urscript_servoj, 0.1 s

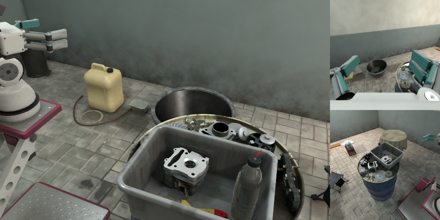R joints 27 -42 -83 116 44 75 80, 194 -335 1331, 95 -30 -11, -31 -95 -6, 120. Torso joints 429. Camera -371 -897 1612, 74 31 -59, 39 -92 0
servoj([0.4634, -0.7298, -1.4496, 2.0249, 0.7658, 1.3057, 1.3989])
rq_move(0)
set_torso([0.429])

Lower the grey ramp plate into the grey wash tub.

servoj([0.4559, -0.6375, -1.4190, 2.0258, 0.7135, 1.2323, 1.3605])
